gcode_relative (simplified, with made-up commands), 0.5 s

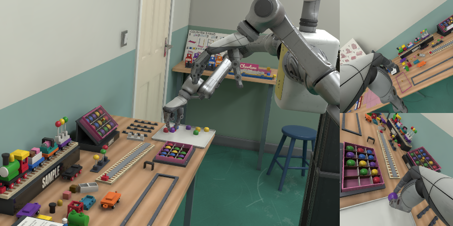R 552 -304 77, 0 -1 -100, 78 63 0, 9, tips 16 32 134, 17 67 135, 7 48 70, -11 45 63. L 349 540 506, 0 0 -100, -100 0 0, 104, tips 9 10 133, 25 -112 135, 6 -113 135, -11 -113 131. Base. Camera 324 1904 802, 11 -95 -28, -99 -13 8

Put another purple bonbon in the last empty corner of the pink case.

T1 G91 G1 X-70.9 Y76.4 Z-7.6 A0.0 B0.0 C0.0 S0.0
T2 G91 G1 X0.1 Y0.4 Z-0.2
